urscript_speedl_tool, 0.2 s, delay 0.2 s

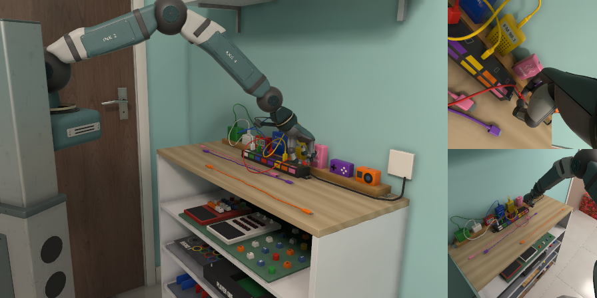R 248 330 1132, 11 97 -21, 88 0 48, 2, tips 18 34 106, 18 58 108, 6 45 63. Base. Camera 376, 0 24 97, 100 -1 0

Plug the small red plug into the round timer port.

speedl(in_tool([0.007, 0.002, 0.025, 0.00, 0.00, 0.00]), a=5)
rq_move(254)
set_thumb([0.000, 0.000, 0.000])
set_index([0.000, 0.000, 0.000])
set_middle([0.000, 0.000, 0.000])
set_base([0.000, 0.000, 0.00])
